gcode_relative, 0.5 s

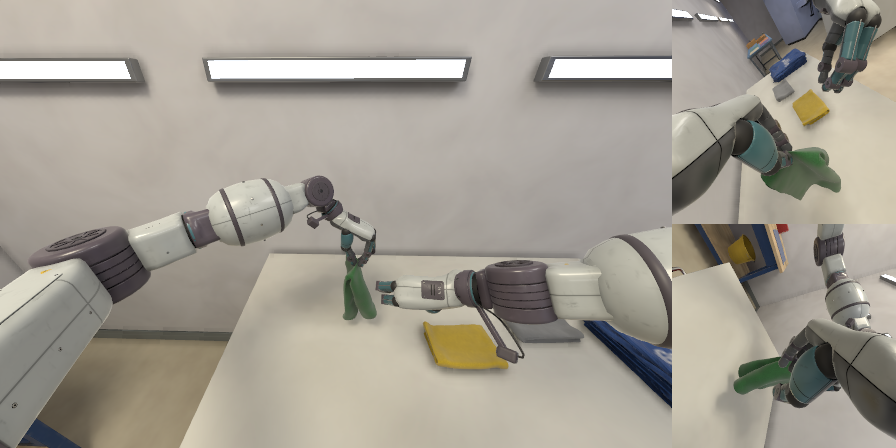R 561 -157 1091, 65 7 -76, 6 99 14, 33, tips 21 31 153, 30 84 155, 6 85 154. L 714 -70 1083, 1 -5 -100, 2 100 -5, 0, tips 22 -44 153, 29 -64 154, 10 -64 156. Base. Head 0 30. Camera 172 0 1524, 87 0 -50, 0 -100 0

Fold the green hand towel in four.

T2 G91 G1 X-0.6 Y-0.1 Z0.0 A-0.1 B0.4 C0.0 S0.0
